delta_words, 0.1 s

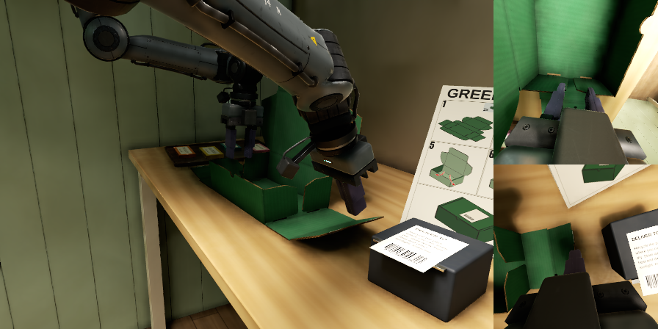R 182 240 591, 37 90 23, 51 2 -86, 0. L -20 236 933, -9 100 -4, -88 -10 -46, 41. Base. Camera 322, 0 28 96, 100 0 0

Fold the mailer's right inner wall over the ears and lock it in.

R right 6 down 38 near 17 tipright 2 L left 1 down 6 tipaway 0 open 1 B500500500
